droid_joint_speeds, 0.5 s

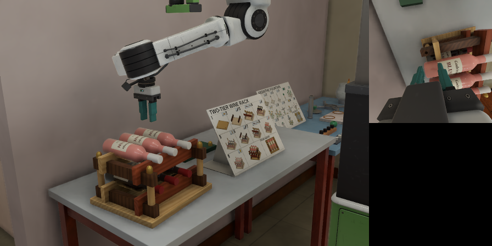R joints -76 76 100 114 -74 -86 48, 687 110 252, 0 0 -100, -100 -6 0, 37. Torso joints 600. Base. Camera -347 1034 619, 65 -71 -27, -74 -67 -3

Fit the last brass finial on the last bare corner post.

[0.52, -0.22, 0.04, -0.03, 0.21, -0.05, -0.49, 0.61, -0.001, 0.000, 0.000, 0.000]
